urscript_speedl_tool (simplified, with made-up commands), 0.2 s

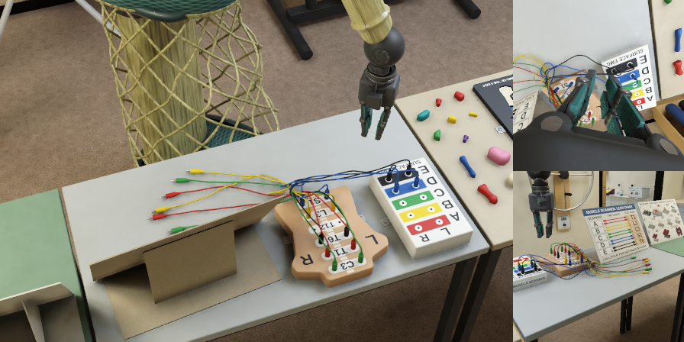R 243 1247 1255, -1 100 -2, 94 0 -34, 20. Camera 1464, -2 74 67, 100 2 0

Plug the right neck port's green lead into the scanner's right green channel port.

speedl(in_tool([-0.055, -0.211, -0.023, 0.06, 0.65, -0.99]), a=5)
rq_move(210)
